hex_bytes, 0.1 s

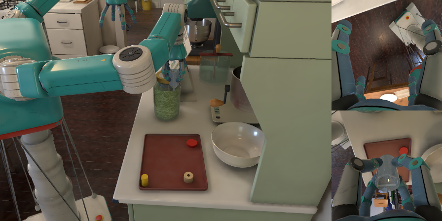R 31 418 869, 0 100 -1, 61 -1 -80, 26, tips 0 -18 123, 20 0 122, 0 21 123, -20 0 122. L -199 299 1140, 0 100 0, 43 0 -90, 126, tips 0 73 123, 73 0 123, 0 -73 123, -73 0 123. Base. Camera 1530, 0 54 84, 100 0 0

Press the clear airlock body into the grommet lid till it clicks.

88A7027AC7FF7F77E8E80800800800800800800800800800800800800800800800800800800000800800800800800800800800800800800800800800800
